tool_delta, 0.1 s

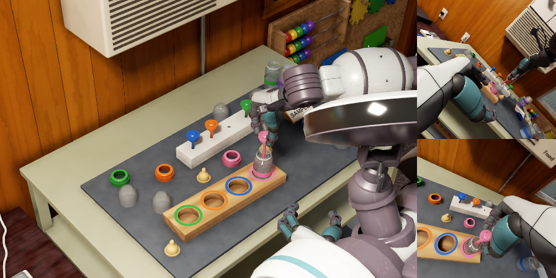R 154 1086 1277, 0 100 -1, -40 0 92, 32, tips 21 29 153, 30 80 155, 6 81 154. L 256 1135 1042, 17 22 96, 99 0 -17, 68, tips 21 -14 153, 30 -102 155, 6 -102 154. Base. Camera 1269, 1 66 76, 100 -1 0

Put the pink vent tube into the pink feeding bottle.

R500500538500500500485t501505499i500496499m500499499 L500500500500500500501t500500500m500500500 B500500500
